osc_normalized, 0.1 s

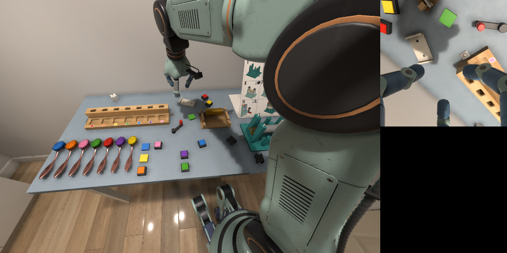R 524 74 175, 20 -5 -98, -8 99 -7, 56, tips 0 -36 146, 31 18 146, -31 18 147. Base. Camera 76 185 508, 57 -20 -80, -34 -94 0

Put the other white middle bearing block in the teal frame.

[0.000, 0.000, 0.000, 0.000, 0.000, 0.000, 0.21, 0.000, 0.000, 0.000, 0.000, 0.000, 0.000, 0.000, 0.000, 0.000, 0.040, 0.109, -0.002]
